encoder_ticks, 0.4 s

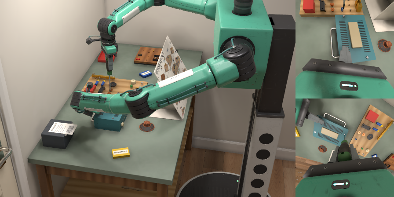R joints 93 28 -100 87 92 -81 -149, 645 -121 254, 1 0 -100, 46 -89 1, 33. L joints 69 16 -93 49 128 -66 84, 678 23 81, -25 -66 -71, -93 36 -1, 0. Torso joints 763. Base. Camera 278 1639 1245, 8 -83 -55, -100 -10 0
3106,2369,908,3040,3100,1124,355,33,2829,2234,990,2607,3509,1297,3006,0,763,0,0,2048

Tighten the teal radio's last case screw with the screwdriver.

3088,2372,904,3043,3085,1138,347,23,2823,2228,984,2599,3504,1298,3006,0,763,0,0,2048
